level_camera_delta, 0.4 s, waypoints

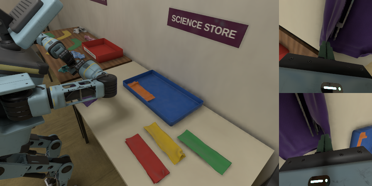R -279 657 911, 29 91 31, 62 -42 66, 2. L -422 657 1041, 32 91 27, -61 42 -67, 2. Base. Camera 714, 1 62 79, 100 -2 0

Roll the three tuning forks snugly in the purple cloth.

R488509487501499498501 L486510486502500499501
